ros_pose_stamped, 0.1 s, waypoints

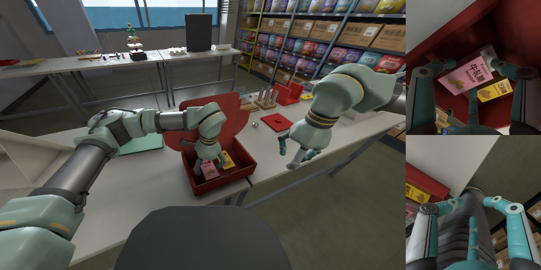R 382 -292 155, -1 0 -100, -89 -46 1, 44, tips 0 -30 146, 26 15 147, -25 15 147. L 432 -17 51, 4 2 -100, 93 37 4, 73, tips 0 44 146, 39 -22 146, -39 -23 146. Base. Head 0 42. Camera 109 -2 513, 73 0 -68, 0 -100 0
right_pose: {position: {x: 0.3816, y: -0.2922, z: 0.1551}, orientation: {x: 0.856, y: -0.518, z: -0.003, w: 0.002}}
right_gripper: {position: 0.0438}
right_thumb: {thumb_x: 0.0000, thumb_y: -0.0301, thumb_z: 0.1464}
right_index: {index_x: 0.0260, index_y: 0.0150, index_z: 0.1467}
right_middle: {middle_x: -0.0254, middle_y: 0.0150, middle_z: 0.1469}
left_pose: {position: {x: 0.4317, y: -0.0171, z: 0.0506}, orientation: {x: 0.563, y: 0.826, z: 0.017, w: 0.010}}
left_gripper: {position: 0.0732}
left_thumb: {thumb_x: 0.0000, thumb_y: 0.0444, thumb_z: 0.1459}
left_index: {index_x: 0.0390, index_y: -0.0220, index_z: 0.1464}
left_middle: {middle_x: -0.0385, middle_y: -0.0226, middle_z: 0.1462}
base: {forward: 0.0000, left: 0.0000, turn_left: 0.000}
head: {pan: 0.000, tilt: 0.742}

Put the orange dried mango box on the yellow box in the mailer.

right_pose: {position: {x: 0.3816, y: -0.2918, z: 0.1551}, orientation: {x: 0.857, y: -0.515, z: 0.001, w: 0.000}}
right_gripper: {position: 0.0436}
right_thumb: {thumb_x: 0.0000, thumb_y: -0.0302, thumb_z: 0.1463}
right_index: {index_x: 0.0263, index_y: 0.0153, index_z: 0.1468}
right_middle: {middle_x: -0.0257, middle_y: 0.0153, middle_z: 0.1470}
left_pose: {position: {x: 0.4217, y: -0.0071, z: 0.1006}, orientation: {x: 0.563, y: 0.826, z: 0.018, w: 0.010}}
left_gripper: {position: 0.0860}
left_thumb: {thumb_x: 0.0000, thumb_y: 0.0503, thumb_z: 0.1459}
left_index: {index_x: 0.0436, index_y: -0.0255, index_z: 0.1464}
left_middle: {middle_x: -0.0445, middle_y: -0.0256, middle_z: 0.1462}
head: {pan: -0.013, tilt: 0.742}
